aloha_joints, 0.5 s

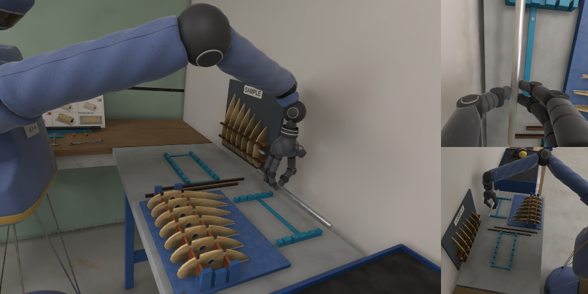R joints 117 17 -130 69 -72 36 -51, 946 -179 87, -4 -1 -100, -98 -17 5, 10, tips 0 -17 176, 15 16 178, -15 15 178. Torso joints 576. Base. Camera 439 -945 497, 32 89 -32, 95 -30 11
[2.039, 0.289, -2.268, 1.212, -1.249, 0.630, -0.887, 0.07, 0.000, -0.017, 0.176, 0.015, 0.016, 0.178, -0.015, 0.015, 0.178, 0.576, 0.000, 0.000, 0.000]

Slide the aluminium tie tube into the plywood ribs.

[2.086, 0.333, -2.163, 1.485, -1.244, 0.542, -0.656, 0.00, 0.000, -0.002, 0.170, 0.015, 0.003, 0.173, -0.015, 0.004, 0.174, 0.575, 0.000, 0.000, 0.000]
